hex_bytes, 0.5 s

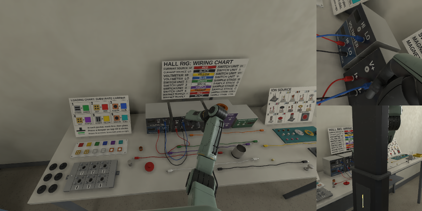R 224 696 566, 11 98 15, -74 -2 67, 15, tips 19 32 148, 20 80 150, 8 52 89, -13 48 79. Base. Head 86 42. Camera 841, 0 67 74, 100 0 0

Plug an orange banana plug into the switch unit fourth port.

7A676586B85DAA3BA4DE5800800800800800800800800800800800800800800800800800
